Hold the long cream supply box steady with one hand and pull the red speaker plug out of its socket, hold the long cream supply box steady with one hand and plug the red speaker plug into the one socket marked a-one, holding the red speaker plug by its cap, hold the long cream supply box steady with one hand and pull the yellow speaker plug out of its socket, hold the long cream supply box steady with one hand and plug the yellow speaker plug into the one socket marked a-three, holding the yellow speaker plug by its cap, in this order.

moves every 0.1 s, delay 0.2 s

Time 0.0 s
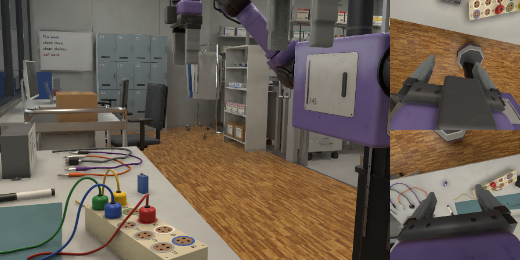C508 R495496484500600500530500405094e528446561 L533491388500600500470500595094e596428443

hold
Re494505502
Re486514504
Re479523506
Re476528506
Re476530504
R500500500500500500460e478530503 L500500500500500500460
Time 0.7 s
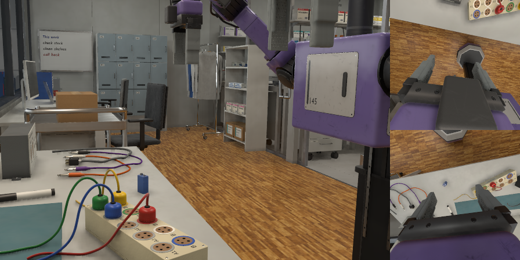C508 R495496484500600500530500405094e525449562 L534492388500600500470500595094e596428443

R500504496498503501460 L498502502500498500460
R498508491495505503460 L495506503500496500460
R497516484490510505460 L489512507500493500500
R496522479487513507460 L484518509500490500500
R495526475484516508486 L480522512500487500500
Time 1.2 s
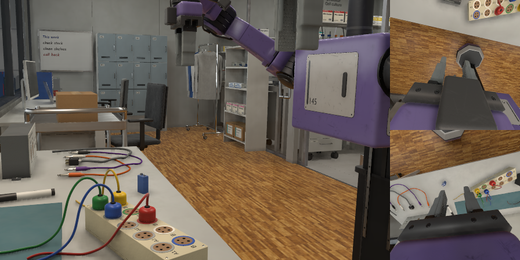C508 R494497483498600497527498404028e517459563 L533492388500600500468500595042e596428443

R494527473483517509500 L477525514500486500500
R494527472482517509500 L475527515500484500500
R494527471482517509500 L475528515500484500500
R494527471482517509500 L474528516500484500500
R494527472482517509500 L474528515500484500500
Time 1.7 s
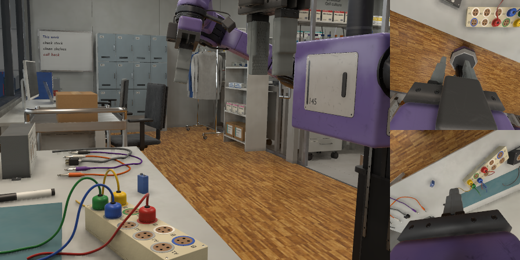C508 R492507473485597479508480402000e513468566 L524501393500600500452500587042e589430445

R494527472482517509500 L474529515500484500500
R494527473482517509500 L474529515500484501500
R494527473482518509500 L475529516500484501500e480512502
R494527473482518509500 L475528516500483501500e482511499
R494526473482518510500 L475528515500483500500e482512497
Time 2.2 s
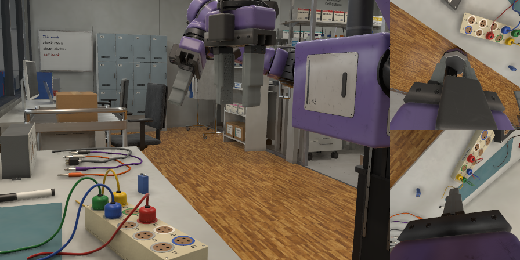C508 R489518462467587463489457410000e509477566 L514513399500600500434500575042e579435448

R494526473483517510500 L475528515500484500500e483512494
R494526474483517510500 L475529515500484500500e483513493
R493526475483517510500 L474528515500484501500e484512490
R493526475482517510500 L474528515500484501500e482514493
R494526475482517510500 L474527515500484501500e481516496
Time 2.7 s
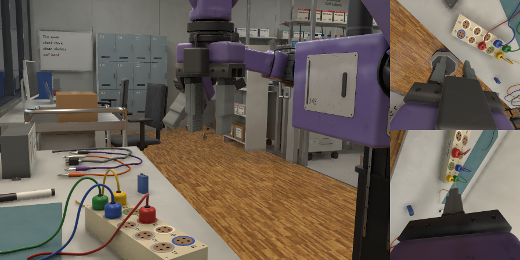C508 R487528452447572455476436427000e507484561 L504524405501600500419501558042e572440447

R494526475482517510500 L474528516500484500500e480518495
R494526476482518510500 L474528516500484500500e481519495
R494525476483518510500 L474529516500484500500
R494525477483518510500 L475529515500484501500
R494525477483517510500 L475529516500484501500e481523496
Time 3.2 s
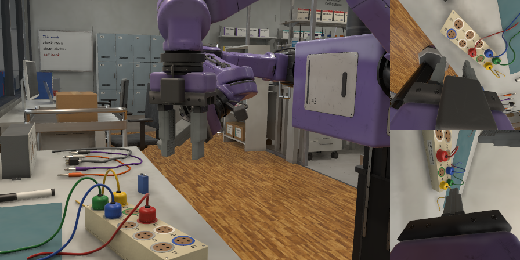C508 R484538442428553455470418450000e508492550 L494535411501600500408501539042e565446444

R494526478483517510500 L475528516500484501500e482523496
R495526478483517510500e521531456 L476526515500484500500
R495524479483517510500e525536456 L478524513500486500500
R496521482485515508500e524533464 L482519511500489500500e487519497
R498516487489511507500 L487514508500492501500e492512495
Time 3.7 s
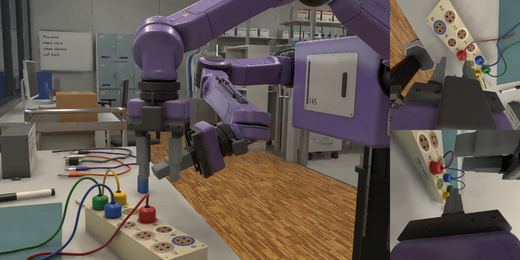C508 R481549433412532465473406480000e515505530 L484546417501600500401501516042e556457443

R499510492493507505500 L492508505500495501500
R500505496496504503500
R500502498
hold
hold
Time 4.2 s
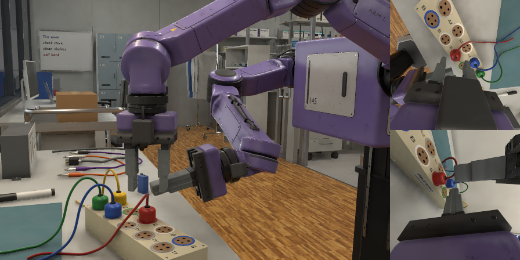C508 R481553429407523472478403493000e520511523 L480550419500600500400500509042e553461442

L500500500
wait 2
R496510499 L500505500
R493520498 L499510500
R492524498500501500500 L499516499
R493521498 L498520499
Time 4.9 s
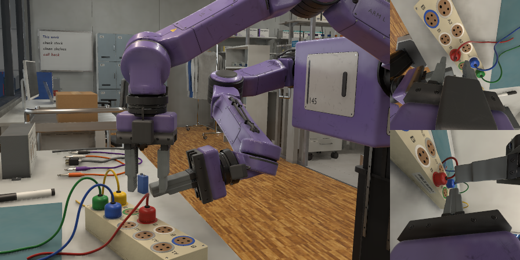C508 R480556429407523472478403493000e522513522 L480551419500600500400500509042e553461442

R495515499 L498519499
R498512500 L499517500
R500510500 L500514500
R500510500 L500512500
R500513500 L500512500
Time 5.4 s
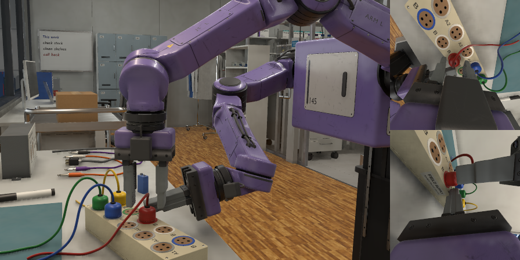C508 R478562428407523473478403494000e524517520 L479558419500600500400500509042e551465441

R500516500 L499512500
R500517500 L498513499
L498512499
L497510498
hold
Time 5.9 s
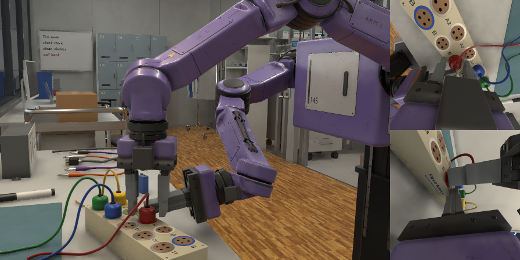C508 R478562428406519473482402495000e525518519 L480562419500600500400500509042e550467441

L497504498
L497503498500500500460
L497503498500500500460
L498503498500500499471
hold
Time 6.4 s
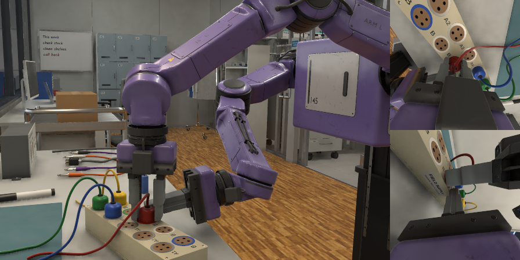C508 R478562428406518473483402496000e525518519 L480563419499600500400499509029e550468441

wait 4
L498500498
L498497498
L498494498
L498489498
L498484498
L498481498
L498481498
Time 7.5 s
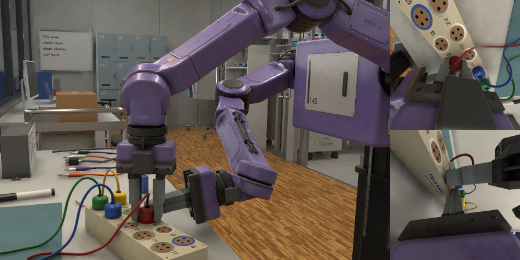C508 R478562428406518473483402495000e525518519 L480563419500600500400500509029e550468441

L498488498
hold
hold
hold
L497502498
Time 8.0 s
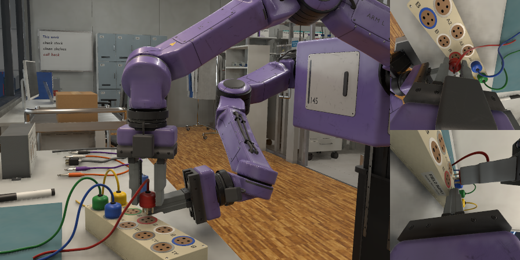C508 R478562428406518473483402495000e525518519 L480556419500600500400500509030e551465441

hold
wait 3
L496504497
L495505496
L495505496
hold
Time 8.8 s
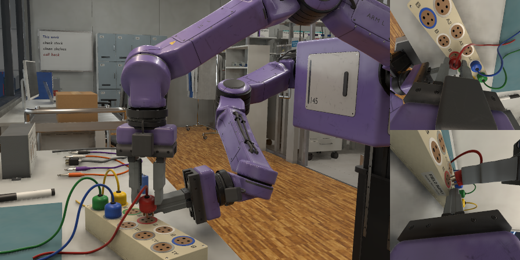C508 R478562428406518473483402495000e525518519 L480556419500600500400500509029e551465441

L496504497
hold
hold
hold
L498497497501501500500
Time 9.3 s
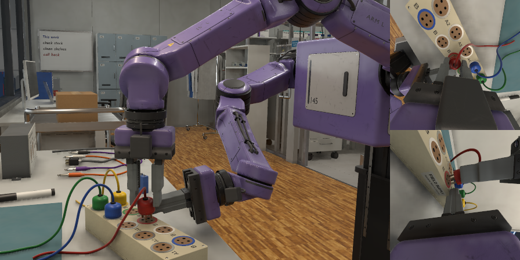C508 R478562428406518473483402495000e525518519 L479557419500600500400500509029e551466441

L498492496500504500500
L500492491500511501500
L501496487499517502500
L502500484499522503500
L502502482498524503500
L502503482498525503500
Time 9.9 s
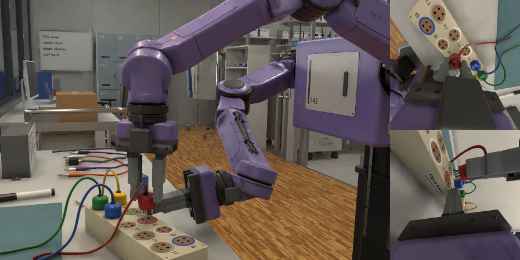C508 R478562428406518473482402495000e525518519 L480554417498600499402498520029e552463440

L502503482498525503500
L503503482498525503500
L503503482498525503500
L503503482498525503500
L502503482498525503500
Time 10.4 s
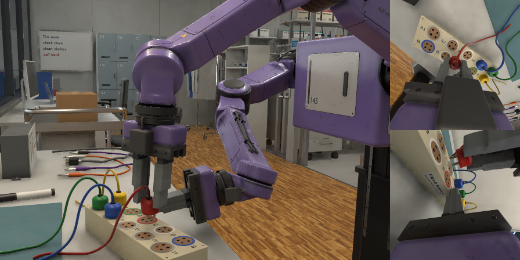C508 R478562428406518473483402495000e525518519 L482554410493600498415495552029e555460435

L503504483498525503500
L502503483498526503500
L503503483498526503500
L502503482498525503500
L503504483499525503500
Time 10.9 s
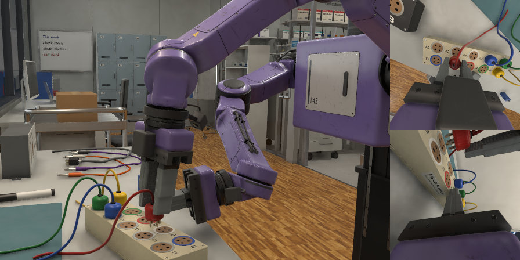C508 R478562428406518473483402495000e525518519 L484554404487599498437493578029e558457429

L503504482498525503500
L503503482498525503500
L503503483498525503500
L503503483498525503500
L502503484499524503500
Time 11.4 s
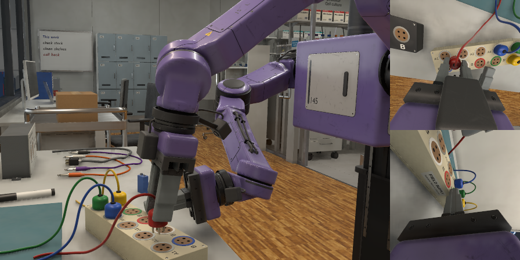C508 R478562428406518472483402495000e525518519 L486554398483598500467494594029e562456421

L501503486499521502500
L501503488499516502500
L500506492499510501500
L498508495
L497509497
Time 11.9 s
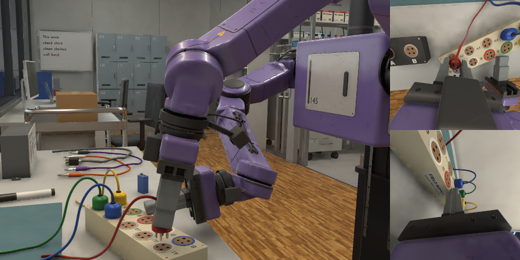C508 R478562428406518472483402495000e525518519 L488554393479598504497496600029e567457412

L497508498
hold
hold
hold
L497506498501501499500
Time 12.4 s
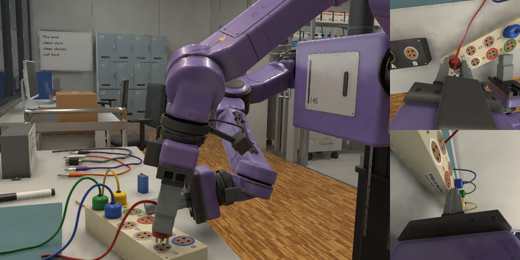C508 R478562428406518472483402495000e525518519 L488556393479598504499496600029e566458411

L498508497
L498510497
L498510497
L497511498
L497512498
L498515498
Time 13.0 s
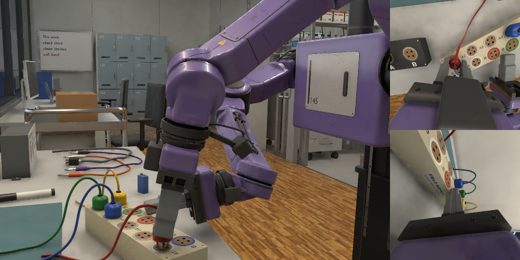C508 R478562428406518472483402495000e525518519 L489557392480598505500495600029e566459410

L498519498
L498521498
L498519498
L498519498
L498520498
